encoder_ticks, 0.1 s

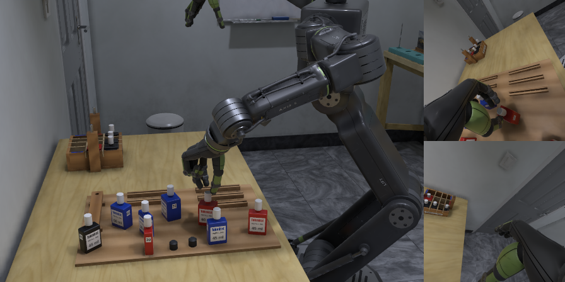R joints 116 10 -80 100 -100 100 -92, 423 52 386, 0 0 -100, 100 0 0, 96, tips 15 -12 123, 21 106 124, 4 106 125, -13 107 122, -28 104 102. L joints 81 120 -102 86 135 -62 -84, 194 613 110, -1 -1 -100, -84 54 0, 24, tips 14 -27 124, 24 -66 125, 6 -66 125, -10 -40 66, -21 -39 60. Torso joints 427. Base. Camera -165 1526 611, 33 -87 -37, -93 -36 0
3366,2161,1140,3184,915,3184,1002,96,15,-12,123,21,106,124,4,106,125,-13,107,122,-28,104,102,2973,3411,883,3027,3589,1347,1089,24,14,-27,124,24,-66,125,6,-66,125,-10,-40,66,-21,-39,60,427,0,0,2048

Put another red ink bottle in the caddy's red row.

3366,2161,1140,3183,915,3183,1002,96,15,-12,123,21,106,124,4,106,125,-13,107,122,-28,104,102,2983,3399,847,3014,3596,1365,1077,24,14,-27,124,24,-66,125,6,-66,125,-10,-40,66,-21,-39,60,427,0,0,2048
